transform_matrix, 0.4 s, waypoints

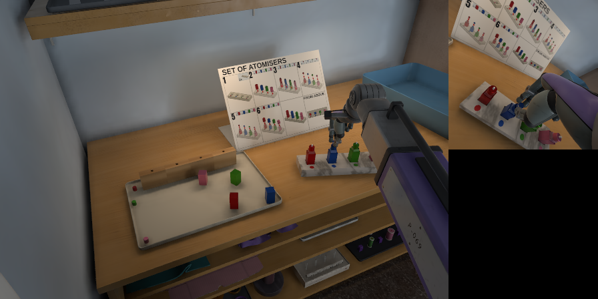R 574 -452 908, 0 0 -100, 76 -65 0, 8, tips 15 36 122, 23 59 122, 6 59 123, -8 29 65, -18 31 58. Base. Camera 170 331 1466, 63 -52 -57, -66 -75 -5
matrix: 0.649 0.761 0.000 0.574 0.761 -0.649 0.001 -0.452 0.001 0.000 -1.000 0.908; gripper: 0.008; thumb: 0.015 0.036 0.122; index: 0.023 0.059 0.122; middle: 0.006 0.059 0.123; ring: -0.008 0.029 0.065; little: -0.018 0.031 0.058
base: 0.000 0.000 0.000

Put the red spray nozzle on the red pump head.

matrix: 0.649 0.761 0.000 0.574 0.761 -0.649 0.000 -0.452 0.000 0.000 -1.000 0.908; gripper: 0.028; thumb: 0.015 0.027 0.122; index: 0.023 0.071 0.122; middle: 0.006 0.069 0.122; ring: -0.009 0.031 0.075; little: -0.018 0.031 0.062
